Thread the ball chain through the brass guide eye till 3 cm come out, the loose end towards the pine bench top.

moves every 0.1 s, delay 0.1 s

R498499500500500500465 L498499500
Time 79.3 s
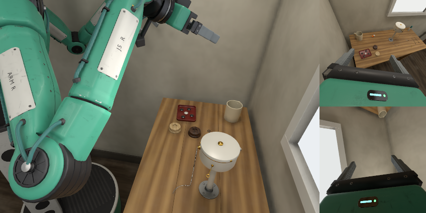C536 R531547389577550539456498590110e456576301 L490574497566556449439499420110e383605532

R498503499502502502500
R497510497504506506500
R496519494507511511500
R495527491510516516500
R494532489512520518500
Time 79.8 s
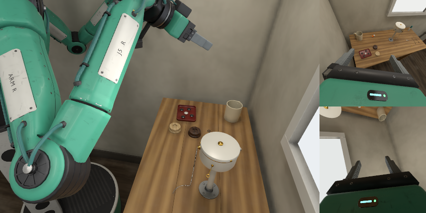C536 R530555387575558533471483594075e455579303 L490574497566556449439499420110e384605532

R492534488513522518500
R491535488514523517500e491522512
R490535487514524516500e488525514
R490535488514525515500e486525515
R489535488514526513500e483526516
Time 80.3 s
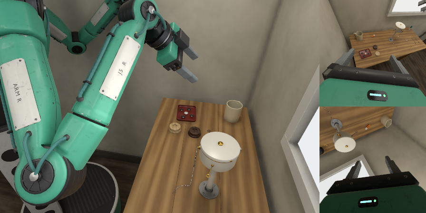C536 R526574380566573520521457588075e448591309 L490574497566556449439499420110e384605532

R489535489514526512500e480528518
R489535490515526511500e478529521
R489534491515526510500e475529524
R488533492515526509500e473529526
R488533493515527508500e472528528
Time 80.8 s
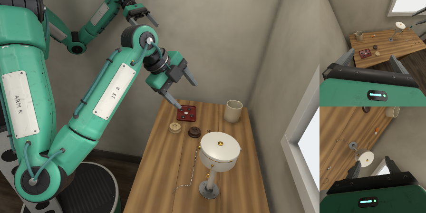C536 R521593375558581511566446552075e435606321 L490574497566556449439499420110e384605532

R489533493515527507500e471526530
R490532493515527507500e471524533
R490532493515527507500e472522535
R491532493515527507500
R492533493515527507500
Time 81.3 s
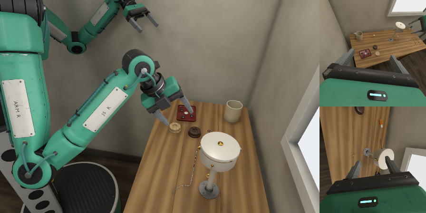C536 R516609371552585508585448503075e422617334 L490574497566556449439499420110e384605532

R493534493515527507500
R494535493515528506500
R497536493514528506500e483512543
R499538493514528506500
R501541493514528505500
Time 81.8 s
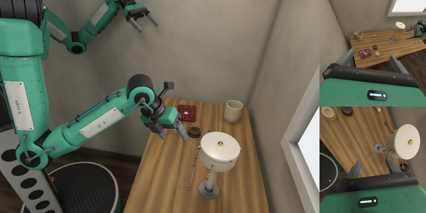C536 R514631367544589507575468442075e408625359 L489574497566556449439499420110e384605532

R503543493513528504500
R505544493513529503500
R507546492512529502500e500503542
R508548492512529501500
R508548492511529500500
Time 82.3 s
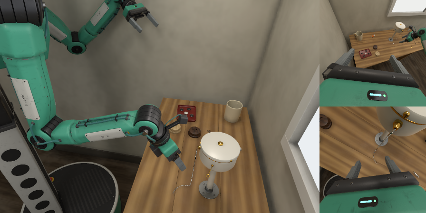C536 R517653364543590506540488409075e406627376 L489574497566556449440499420110e384605532

R506542492509525499500 L499499500
R504532494506518499500
R502518496504511499500
R500506498
hold
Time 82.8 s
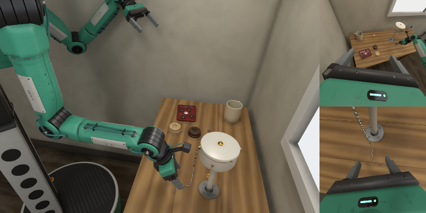C536 R520671361545589503506501400075e407627389 L490574498566556449439499420110e384605532

hold
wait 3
R499498499
hold
hold
R500500500500500500460
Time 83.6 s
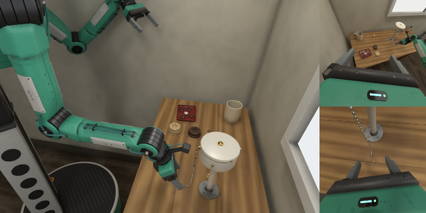C536 R519670361545589503506500400075e407627389 L490575498566556449439499420110e384605532

R504504500500500499460
R508509500500500498467
R513514500500500497500
R517517500500500497500
R518517501500500497500
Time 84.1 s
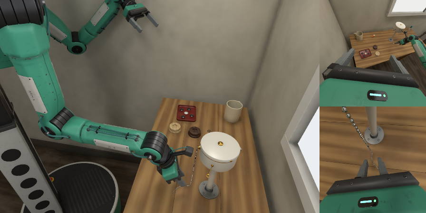C536 R525676361548588503506500400029e410627388 L490574498566556449439499420110e384605532

R516514501
R512510501
R509506500500500499500e511499503
R505502500e507499503
hold
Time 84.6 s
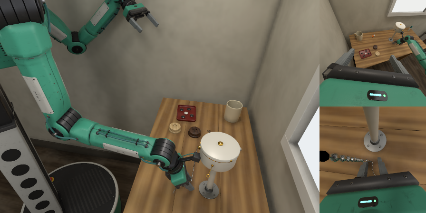C536 R531682362550587503506500400029e416627387 L490574497566556449439499420110e384605532

hold
R499499500500500500470
hold
hold
hold
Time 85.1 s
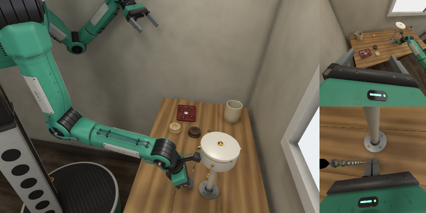C536 R532682362550587503506500400002e416627388 L490575498566556449439499420110e384605532

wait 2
R498497499500500500507
R497494498
R496488498500500499507
R495483497500499499500
R493478496500498500500
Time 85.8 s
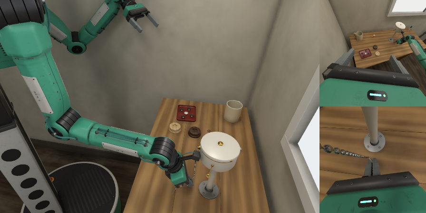C536 R531678361550586503507500400002e415627388 L490575498566556449439499420110e384605532

R493474495
R492472495500499500500
R492471494500498500500
R492469494
R493467493500498500500e502501496
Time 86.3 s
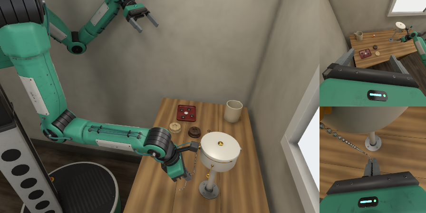C536 R527663358550587504510499400002e412627384 L490575498566556449439499420110e384605532

R494464492500498500500e505501494
R495459491501498500500e508500490
R496454489501497500500e513500486
R497450487500497500500
R499448485500497500500
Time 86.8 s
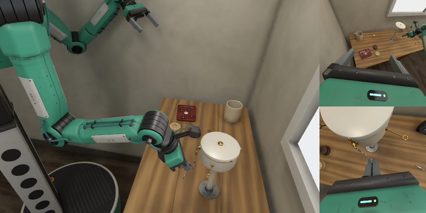C536 R525643353550587507514500401002e415627380 L490575498566556449439499420110e384605532

R502447485
R506449483500498500500
R509452482500497500500e540493477
R514457481e543490478
R518463481500499500500e541488479
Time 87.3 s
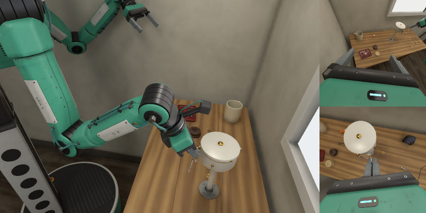C536 R529615344549586509519500402002e435625366 L490575497566556449439499420110e384605532

R519473483500499500500
R517482487
R511489492
R506494495
hold
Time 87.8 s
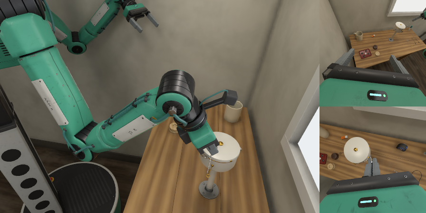C536 R537606337549587510520500402002e446620359 L490575497566556449439499420110e384605532

hold
hold
hold
hold
R498499501
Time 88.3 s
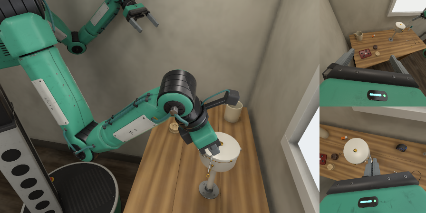C536 R537606337549586510520500402002e447620359 L490575497566556449439499420110e384605532

hold
hold
hold
hold
hold
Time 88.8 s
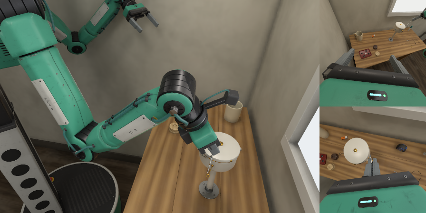C536 R537606337549586510520500402002e446620359 L490575497566556449439499420110e384605532

hold
hold
hold
hold
hold
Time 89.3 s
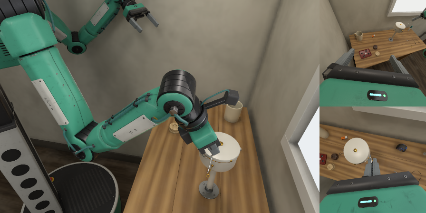C536 R537606337549586510520500402002e446620359 L490574497566556449439499420110e384605532

hold
hold
hold
hold
hold
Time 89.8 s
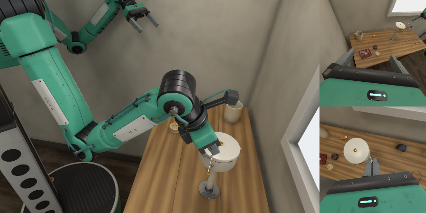C536 R537606337549586510520500402002e446620359 L490574497566556449439499420110e384605532

hold
hold
hold
R498501500
R498502499
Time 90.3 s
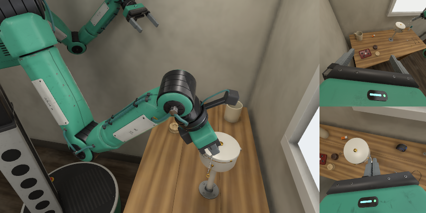C536 R537607337549586510520500402002e446620359 L490575497566556449439499420110e384605532

R498502499
R499502499
R499504500
R498504500
R498504500
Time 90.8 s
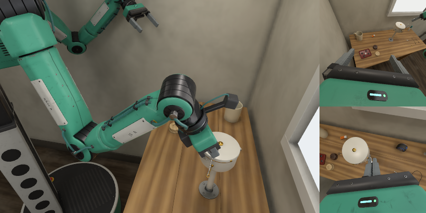C536 R537609337549586510520500402002e445621360 L490575497566556449439499420110e384605532

R498505500
R498508500
R498511500
R499515501
R499518501
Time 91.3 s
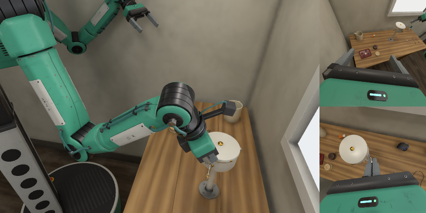C536 R537614337549586510519500402002e442622360 L490575497566556449439499420110e384605532

R498521500
R498522500
R499521500e491503508
R499517500
R499512501
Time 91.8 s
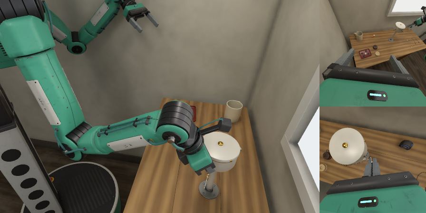C536 R537626337549586510520500402002e437624363 L490574497566556449439499420110e384605532

R498507500
R498503500
hold
hold
hold
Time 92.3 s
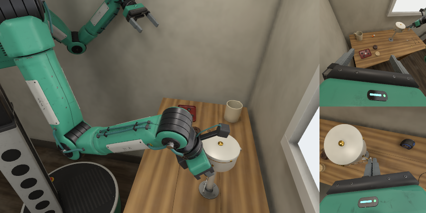C536 R537629337549586510519500402002e435624364 L490574497566556449439499420110e384605532

hold
hold
hold
hold
hold
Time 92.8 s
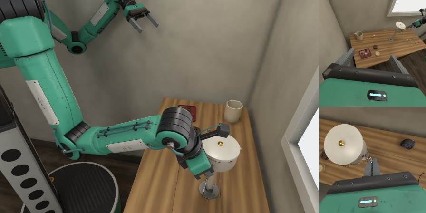C536 R537629337549586510519500402002e435624364 L490575497566556449439499420110e384605532

hold
hold
hold
hold
hold
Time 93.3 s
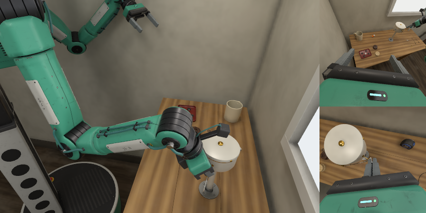C536 R537629337549586510519500402002e435624364 L490574497566556449439499420110e384605532

hold
hold
hold
R499498500500500500526
hold
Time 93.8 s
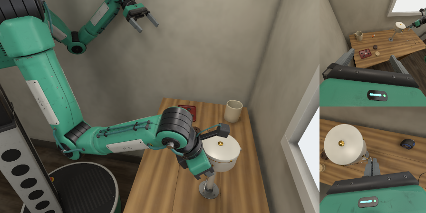C536 R537629337549586510519500402002e435624364 L490575497566556449439499420110e384605532

hold
hold
R497496499
R492489495
R486480490499499501540
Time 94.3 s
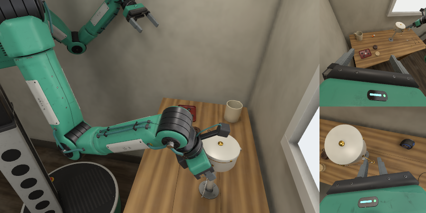C536 R537628336549587510519500402028e435624364 L490575497566556449439499420110e384605532

R482473485499499502540
R481471484500500502530
R483474486500500502500
R487481490
R493490495
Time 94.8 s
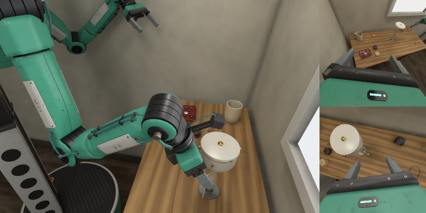C536 R528615329547588509520500402079e436622357 L490574497566556449439499420110e384605532

R497497499500500501500
hold
hold
hold
hold
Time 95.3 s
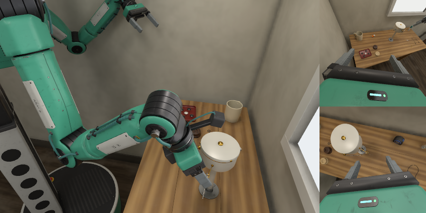C536 R528614328546588509520500402079e437622355 L490575497566556449439499420110e384605532

hold
hold
hold
hold
hold
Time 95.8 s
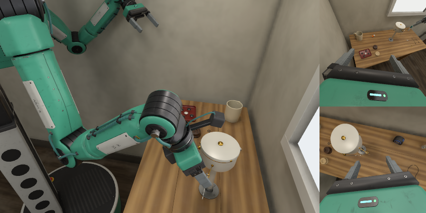C536 R528614328546588509520500402079e437622355 L490575497566556449439499420110e384605532

hold
hold
hold
hold
hold
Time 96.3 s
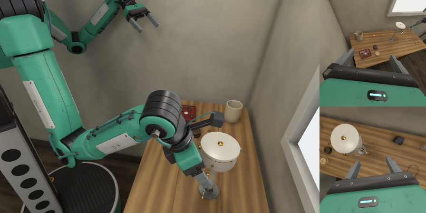C536 R528614328546588509520500402079e437622355 L490574497566556449439499420110e384605532

done
